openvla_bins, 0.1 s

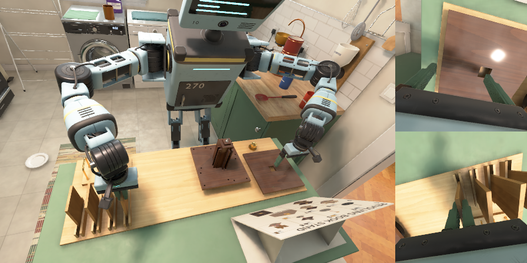R -245 210 614, -13 70 70, -96 9 -27, 7. L 426 148 899, -13 70 70, -96 9 -27, 104. Base. Camera 749, 13 -70 -70

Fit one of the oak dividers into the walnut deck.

131 119 120 128 128 128 0 128 128 128 128 128 128 241 128 128 128
